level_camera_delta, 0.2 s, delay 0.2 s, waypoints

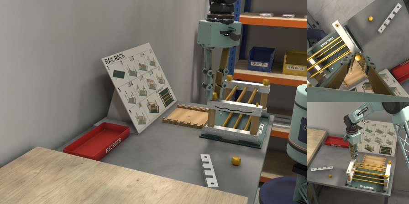R 220 346 1144, 0 100 0, -90 0 -44, 27. Base. Camera 1316, 1 32 95, 100 -3 0

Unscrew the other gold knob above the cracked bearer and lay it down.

R501500499501423500488 B500500500
